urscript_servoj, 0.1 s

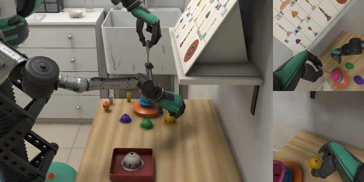R joints 63 22 -68 55 60 -35 39, 678 -75 44, 1 43 -90, 100 -1 0, 39, tips 15 10 124, 15 84 125, 6 44 74, -10 40 66, -22 39 60. L joints 124 22 -117 90 84 -51 57, 587 7 291, 1 0 -100, -96 27 -1, 8, tips 15 -34 124, 24 -57 126, 7 -58 125, -10 -43 56, -22 -42 51. Torso joints 258. Base. Camera 590 -1102 653, -4 89 -45, 100 4 -1
servoj([1.0994, 0.3901, -1.1924, 0.9581, 1.0496, -0.6030, 0.6829]) # right
rq_move(151) # right
set_thumb([0.015, 0.010, 0.124]) # right
set_index([0.015, 0.084, 0.125]) # right
set_middle([0.006, 0.044, 0.074]) # right
set_ring([-0.010, 0.040, 0.066]) # right
set_little([-0.022, 0.039, 0.060]) # right
servoj([2.1596, 0.3896, -2.0460, 1.5667, 1.4715, -0.8862, 1.0035]) # left
rq_move(234) # left
set_thumb([0.015, -0.034, 0.124]) # left
set_index([0.024, -0.057, 0.126]) # left
set_middle([0.007, -0.058, 0.125]) # left
set_ring([-0.010, -0.043, 0.056]) # left
set_little([-0.022, -0.042, 0.051]) # left
set_torso([0.258])
set_base([0.000, 0.000, 0.0000])

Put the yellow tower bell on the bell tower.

servoj([1.0806, 0.3545, -1.1902, 0.8880, 1.0729, -0.5677, 0.6277]) # right
rq_move(150) # right
set_thumb([0.015, 0.009, 0.124]) # right
set_little([-0.021, 0.039, 0.060]) # right
servoj([2.0895, 0.4472, -2.0398, 1.5824, 1.4550, -0.7966, 1.0200]) # left
rq_move(255) # left
set_thumb([0.016, -0.045, 0.121]) # left
set_index([0.023, -0.051, 0.124]) # left
set_middle([0.006, -0.054, 0.123]) # left
set_ring([-0.010, -0.042, 0.056]) # left
set_little([-0.021, -0.041, 0.052]) # left
set_base([0.000, 0.000, 0.0001])
